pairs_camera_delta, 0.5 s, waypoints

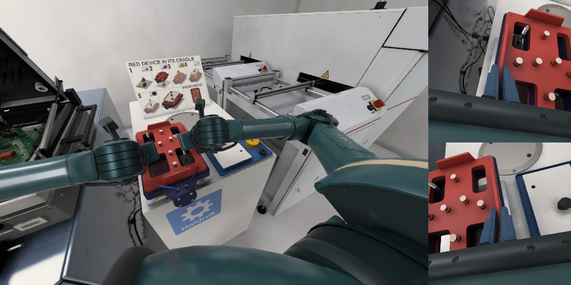R -76 -10 494, -34 5 94, 89 -29 34, 6. L -230 41 437, -34 6 94, 89 -29 35, 6. Base. Head -27 40. Camera 427, 0 -76 -65

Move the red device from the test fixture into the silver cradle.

R: position x=-1 y=+16 z=+11 rotation rx=+0.1 ry=-0.2 rz=-0.1 grip=-5 | L: position x=+0 y=+16 z=+13 rotation rx=+0.2 ry=-0.5 rz=+0.2 grip=-5 | base forward=+0 left=+0 turn_left=+0.0
